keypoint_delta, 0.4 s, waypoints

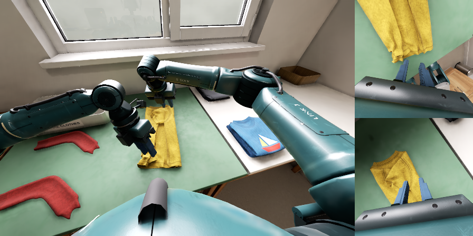R -46 327 442, 19 92 35, 98 -14 -16, 27. L -95 347 211, 31 94 -16, 84 -35 -41, 28. Base. Head -8 43. Camera 436, 0 68 73, 100 0 0

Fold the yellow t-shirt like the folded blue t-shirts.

R516497487492502496491508488 L494499496498503504500501510 B500500500
